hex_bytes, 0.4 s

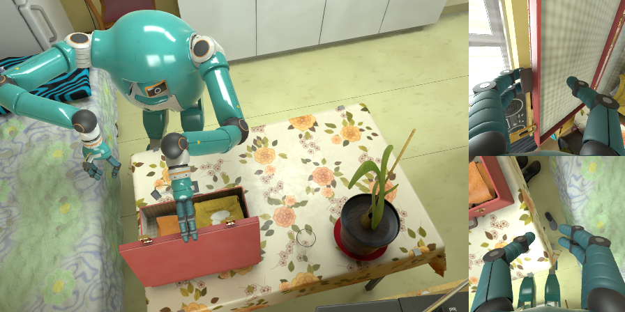R -500 1112 667, -1 98 -22, -100 1 8, 37, tips 0 -28 146, 12 26 147, -12 26 147. L -166 954 385, 16 54 -83, -10 84 53, 64, tips 0 41 145, 12 -40 147, -12 -40 146. Base. Camera 1290, -4 84 55, 100 5 0

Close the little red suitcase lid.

800800800800800800B4680080080080080080080080080080B8CB6E185E8077FC7F6800800800800800800800800800800800800
